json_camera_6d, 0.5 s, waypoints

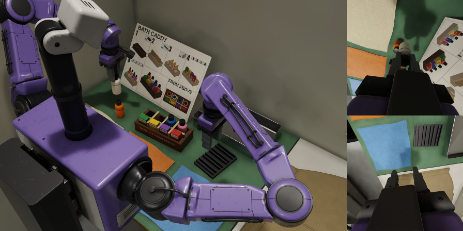R 116 77 1046, 1 71 70, 62 -55 55, 39. L -244 -162 1407, -1 71 70, 54 -59 60, 23. Base. Camera 1062, 0 -71 -70
{"right": {"position": [0.116, 0.077, 1.046], "rotation": [-0.781, -0.434, 0.448, 0.624, -0.550, 0.555], "gripper": 0.039}, "left": {"position": [-0.244, -0.162, 1.407], "rotation": [-0.840, -0.388, 0.379, 0.542, -0.589, 0.600], "gripper": 0.023}, "base": [0.000, 0.000, 0.000]}

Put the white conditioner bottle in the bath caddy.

{"right": {"position": [0.116, 0.077, 1.046], "rotation": [-0.781, -0.435, 0.448, 0.624, -0.550, 0.555], "gripper": 0.039}, "left": {"position": [-0.063, -0.074, 1.336], "rotation": [-0.840, -0.381, 0.386, 0.542, -0.593, 0.595], "gripper": 0.014}, "base": [0.000, 0.000, 0.000]}
